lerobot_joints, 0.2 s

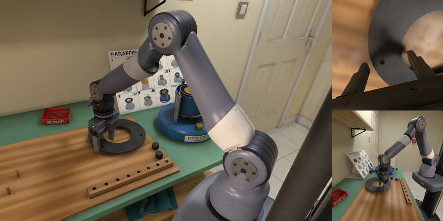R joints -8 51 79 1 50 -6, 558 68 44, 0 1 -100, 23 -97 -1, 72. Torso joints 497. Base. Camera -44 524 650, 51 -69 -51, -77 -64 10
{"j1.pos": -7.6, "j2.pos": 50.7, "j3.pos": 79.2, "j4.pos": 0.5, "j5.pos": 49.9, "j6.pos": -6.2, "grip.pos": 66, "t1.pos": 497.3, "forward.pos": 0.0, "left.pos": 0.0, "turn_left.pos": 0.0}

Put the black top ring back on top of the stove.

{"j1.pos": -7.6, "j2.pos": 51.6, "j3.pos": 79.2, "j4.pos": 0.6, "j5.pos": 49.0, "j6.pos": -6.2, "grip.pos": 66, "t1.pos": 497.3, "forward.pos": 0.0, "left.pos": 0.0, "turn_left.pos": 0.0}
